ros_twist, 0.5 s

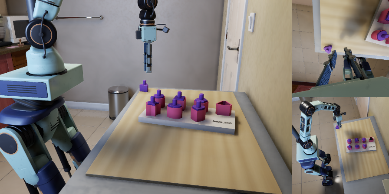R 376 254 1004, 0 0 -100, 38 -93 0, 32. Base. Camera 592 -857 1251, -19 93 -33, 98 20 -1

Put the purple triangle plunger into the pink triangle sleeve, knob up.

twist: {linear: {x: -0.053, y: 0.121, z: -0.075}, angular: {x: 0.01, y: 0.00, z: 0.27}}
gripper: {position: 0.032}
cmd_vel: {linear: {x: 0.000, y: 0.000}, angular: {z: 0.000}}
